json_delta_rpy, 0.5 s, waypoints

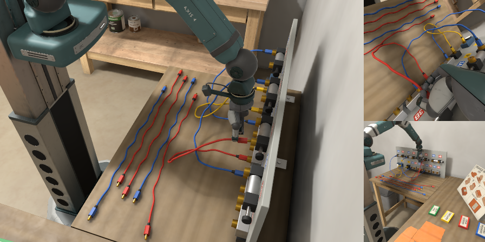R 663 -132 196, 17 -62 -77, 1 78 -63, 0, tips 18 36 106, 19 52 109, 7 45 63. Base. Camera 694 -741 874, -21 67 -71, 95 30 0

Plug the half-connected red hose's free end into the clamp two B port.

{"arm": {"position": {"x": 21.2, "y": 3.2, "z": 9.7}, "rotation": {"roll": 0.0, "pitch": 0.1, "yaw": -0.5}, "thumb": {"thumb_x": 3.0, "thumb_y": 24.3, "thumb_z": -17.4}, "index": {"index_x": 6.1, "index_y": -22.5, "index_z": -20.4}, "middle": {"middle_x": 0.0, "middle_y": 0.0, "middle_z": 0.1}}, "base": {"forward": -0.2, "left": 0.0, "turn_left": 0.0}}
